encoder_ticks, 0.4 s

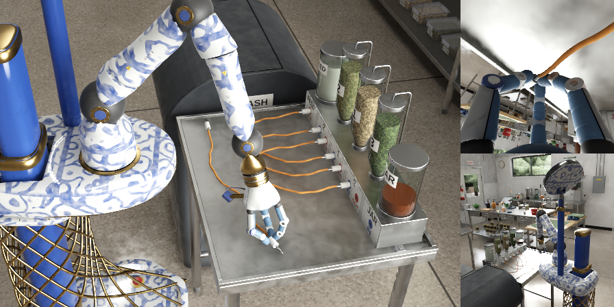R joints 1 36 -24 124 -16 2 -38, 469 -221 44, 24 -34 -91, 81 58 0, 6, tips 0 -15 145, 5 6 142, -5 8 143. Torso joints 536. Base. Camera 310 -1308 1205, 4 77 -63, 100 -4 2
2056,2456,1776,3459,1869,2076,1616,6,0,-15,145,5,6,142,-5,8,143,536,0,0,2048

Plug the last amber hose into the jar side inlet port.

2219,2455,1947,3393,1764,2085,1487,20,0,11,129,-19,-12,120,18,-10,121,536,0,0,2048
